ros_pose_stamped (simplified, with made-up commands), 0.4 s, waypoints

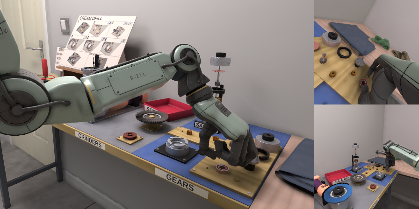R 488 -342 22, 0 0 -100, -2 -100 0, 20, tips 22 29 128, 23 84 130, 8 52 89, -13 48 79. Base. Camera -44 -458 324, 83 48 -30, 51 -86 5
pose: {position: {x: 0.4880, y: -0.3420, z: 0.0221}, orientation: {x: -1.000, y: 0.008, z: 0.000, w: 0.001}}
gripper: {position: 0.0201}
thumb: {thumb_x: 0.0224, thumb_y: 0.0288, thumb_z: 0.1285}
index: {index_x: 0.0226, index_y: 0.0838, index_z: 0.1300}
middle: {middle_x: 0.0081, middle_y: 0.0523, middle_z: 0.0890}
ring: {ring_x: -0.0134, ring_y: 0.0484, ring_z: 0.0792}
base: {forward: 0.0000, left: 0.0000, turn_left: 0.000}

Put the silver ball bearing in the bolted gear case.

pose: {position: {x: 0.4882, y: -0.3419, z: 0.0034}, orientation: {x: -1.000, y: 0.007, z: -0.001, w: 0.001}}
gripper: {position: 0.0157}
thumb: {thumb_x: 0.0224, thumb_y: 0.0305, thumb_z: 0.1281}
index: {index_x: 0.0226, index_y: 0.0814, index_z: 0.1296}
middle: {middle_x: 0.0081, middle_y: 0.0527, middle_z: 0.0892}
ring: {ring_x: -0.0135, ring_y: 0.0483, ring_z: 0.0789}
